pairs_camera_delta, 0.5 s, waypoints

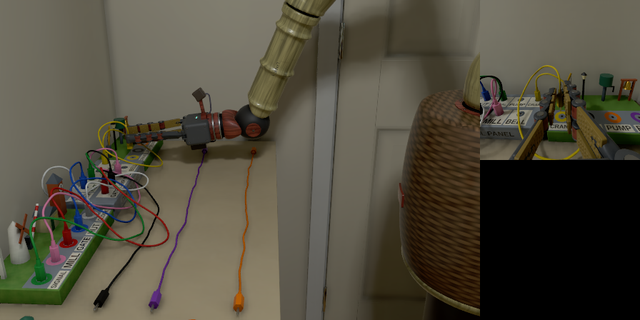R -246 -56 1121, -99 12 4, -1 -37 93, 13. Base. Camera 433, -1 -93 -36

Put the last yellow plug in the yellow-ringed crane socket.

position x=+4 y=+6 z=+5 grip=-13 | base forward=+0 left=+0 turn_left=+0.0
